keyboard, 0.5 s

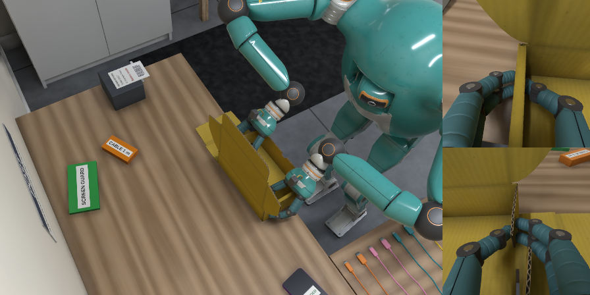R 66 1161 744, -69 53 -48, -57 1 82, 0, tips 0 -11 146, 12 6 145, -12 5 146. L 167 1168 541, -63 61 -48, -59 2 81, 4, tips 0 14 143, 12 -7 145, -12 -7 146. Base. Camera 1199, 2 84 54, 100 -2 0

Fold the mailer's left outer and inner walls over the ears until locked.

R> z20 thumb 0 -13 0 index 0 15 1 middle 0 14 1 L> x4
